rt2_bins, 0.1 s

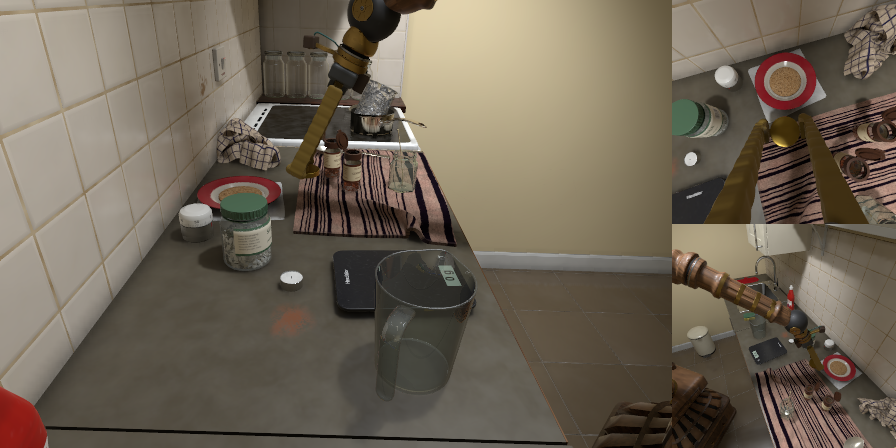R 932 378 118, 34 25 -91, 60 -80 0, 60. Camera 256 948 442, 62 -62 -47, -70 -72 3

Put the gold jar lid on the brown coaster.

0 144 137 123 128 128 128 159
